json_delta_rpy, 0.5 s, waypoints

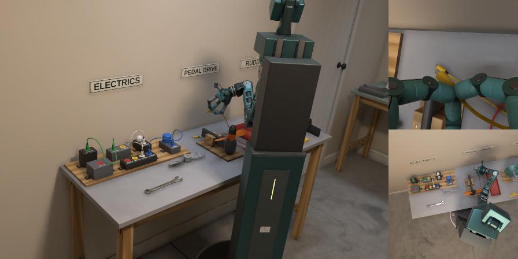R 522 153 956, 15 53 -83, 17 -84 -51, 1, tips 0 -6 134, 9 5 137, -9 5 137. Base. Camera -1544 610 1773, 90 -16 -41, -14 -99 9

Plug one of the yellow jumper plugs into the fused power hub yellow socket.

{"arm": {"position": {"x": -2.8, "y": -81.2, "z": 175.7}, "rotation": {"roll": -7.3, "pitch": -29.1, "yaw": -15.3}, "grip": 0.00, "thumb": {"thumb_x": 0.0, "thumb_y": 1.0, "thumb_z": 0.0}, "index": {"index_x": -8.5, "index_y": -5.0, "index_z": -6.2}, "middle": {"middle_x": 8.5, "middle_y": -5.0, "middle_z": -6.2}}}
